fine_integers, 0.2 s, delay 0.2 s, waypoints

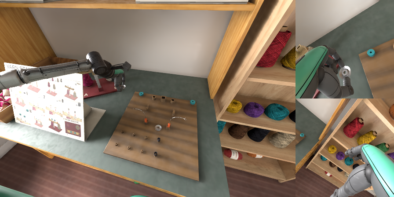R 352 -371 435, 0 1 -100, 100 0 0, 96, tips 15 -12 123, 21 106 124, 4 106 125, -13 107 122, -28 104 102. L 572 259 118, 1 -8 -100, -100 -9 -1, 14, tips 18 -26 107, 17 -66 108, 6 -44 65, -10 -42 58, -22 -41 52. Base. Head 12 39. Camera 126 18 507, 70 17 -70, 21 -98 -2
35215,-37100,43521,-22197,-22162,-33,9600,1493,-1209,12305,2111,10569,12422,396,10635,12531,-1254,10673,12161,-2814,10438,10221,57226,25868,11831,22829,-20796,1013,1444,1750,-2580,10681,1729,-6613,10790,637,-4435,6454,-972,-4199,5763,-2174,-4124,5235,0,0,0,2141,6754

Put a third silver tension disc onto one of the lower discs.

35203,-36991,43461,-22225,-22201,15,9600,1492,-1200,12307,2112,10562,12425,393,10631,12533,-1256,10666,12164,-2815,10434,10224,59443,34533,17831,25247,-17994,1034,0,1697,-2870,10524,1773,-6069,10579,637,-4443,6455,-986,-4147,5778,-2112,-4045,5309,0,-15,-1,2167,6750
